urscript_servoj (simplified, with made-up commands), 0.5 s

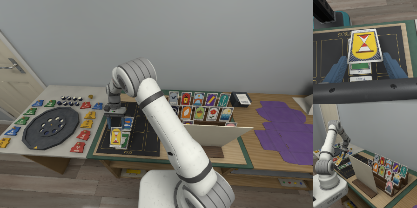R joints -39 50 87 22 69 30, 417 389 139, -53 2 -85, 6 100 -2, 70. Torso joints 594. Base. Head 0 48. Camera 3 150 803, 67 0 -74, 0 -100 0
servoj([-0.6816, 0.8690, 1.5208, 0.3762, 1.2127, 0.5267])
rq_move(93)
set_torso([0.594])
set_base([0.000, 0.000, 0.0000])
set_head([-0.0015, 0.8376])

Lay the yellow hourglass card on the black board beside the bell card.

servoj([-0.7486, 1.0363, 1.2865, 0.4486, 1.3072, 0.5862])
rq_move(95)
set_base([0.000, 0.000, -0.0002])
set_head([0.0010, 0.8360])
